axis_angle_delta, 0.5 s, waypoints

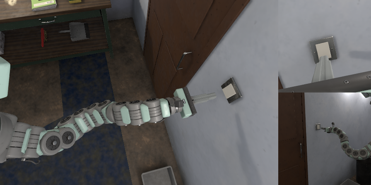R 856 -173 1285, 98 -21 0, -21 -98 0, 0. Base. Camera 460 -243 1916, 20 31 -93, 89 -44 4

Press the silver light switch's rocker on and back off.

position: 4.5 -1.0 -1.1; rotation: 0.22 0.83 0.51 0.5; gripper: 0.0
base: 0.0 0.0 0.0
